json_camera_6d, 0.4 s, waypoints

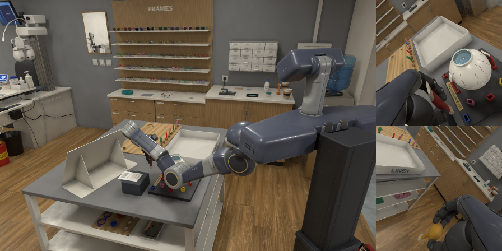R 509 47 1345, -2 86 50, -26 -49 83, 27, tips 15 24 124, 24 66 125, 6 65 126, -10 42 58, -22 41 52. L -191 174 1284, 6 93 36, -34 36 -87, 14, tips 15 -32 124, 24 -60 126, 6 -61 125, -10 -43 57, -22 -42 51. Base. Camera 1688, -2 -93 -38
{"right": {"position": [0.509, 0.047, 1.345], "rotation": [-0.965, 0.116, -0.235, -0.261, -0.489, 0.832], "gripper": 0.027, "thumb": [0.015, 0.024, 0.124], "index": [0.024, 0.066, 0.125], "middle": [0.006, 0.065, 0.126], "ring": [-0.010, 0.042, 0.058], "little": [-0.022, 0.041, 0.052]}, "left": {"position": [-0.191, 0.174, 1.284], "rotation": [0.939, 0.067, -0.337, -0.338, 0.358, -0.871], "gripper": 0.014, "thumb": [0.015, -0.032, 0.124], "index": [0.024, -0.060, 0.126], "middle": [0.006, -0.061, 0.125], "ring": [-0.010, -0.043, 0.057], "little": [-0.022, -0.042, 0.051]}, "base": [0.000, 0.000, 0.000]}

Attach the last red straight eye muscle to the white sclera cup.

{"right": {"position": [0.510, 0.047, 1.343], "rotation": [-0.965, 0.116, -0.235, -0.261, -0.490, 0.832], "gripper": 0.011, "thumb": [0.016, 0.031, 0.123], "index": [0.023, 0.063, 0.125], "middle": [0.006, 0.060, 0.124], "ring": [-0.011, 0.042, 0.057], "little": [-0.021, 0.041, 0.053]}, "left": {"position": [-0.143, 0.199, 1.272], "rotation": [0.997, -0.048, -0.069, -0.045, 0.380, -0.924], "gripper": 0.000, "thumb": [0.016, -0.040, 0.123], "index": [0.023, -0.056, 0.125], "middle": [0.006, -0.057, 0.123], "ring": [-0.011, -0.043, 0.057], "little": [-0.022, -0.042, 0.051]}, "base": [0.000, 0.000, 0.000]}
